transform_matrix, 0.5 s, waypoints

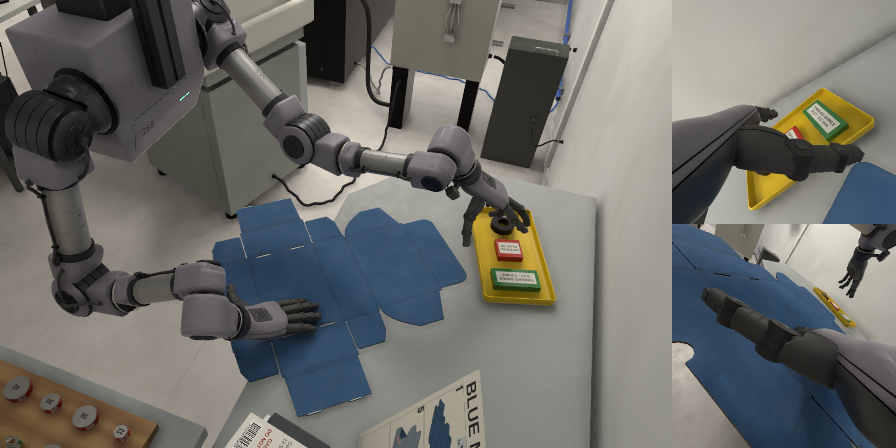R 384 -208 777, 3 5 -100, 53 84 6, 96, tips 120 30 46, 31 145 95, 5 159 95, -21 149 92, -44 122 85. L 732 167 885, 0 0 -100, -96 -27 0, 96, tips 88 -5 101, 29 -133 108, 5 -143 110, -13 -67 105, -31 -59 93. Base. Camera 719 -696 1695, -25 66 -71, 93 37 1
right matrix: -0.846 0.533 0.034 0.384 0.534 0.844 0.054 -0.208 0.000 0.064 -0.998 0.777; gripper: 0.096; thumb: 0.120 0.030 0.046; index: 0.031 0.145 0.095; middle: 0.005 0.159 0.095; ring: -0.021 0.149 0.092; little: -0.044 0.122 0.085
left matrix: 0.267 -0.964 0.001 0.732 -0.964 -0.267 0.004 0.167 -0.003 -0.002 -1.000 0.885; gripper: 0.096; thumb: 0.088 -0.005 0.101; index: 0.029 -0.133 0.108; middle: 0.005 -0.143 0.110; ring: -0.013 -0.067 0.105; little: -0.031 -0.059 0.093
base: 0.000 0.000 0.000

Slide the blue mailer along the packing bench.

right matrix: -0.791 0.610 -0.040 0.377 0.611 0.792 -0.001 -0.225 0.031 -0.025 -0.999 0.790; index: 0.029 0.134 0.107; middle: 0.005 0.147 0.108; ring: -0.019 0.136 0.107; little: -0.044 0.121 0.085
left matrix: 0.029 -0.999 -0.043 0.713 -1.000 -0.029 0.009 0.152 -0.010 0.043 -0.999 0.884; thumb: 0.104 -0.012 0.083; index: 0.030 -0.137 0.104; middle: 0.005 -0.149 0.106; ring: -0.015 -0.086 0.110; little: -0.034 -0.074 0.097
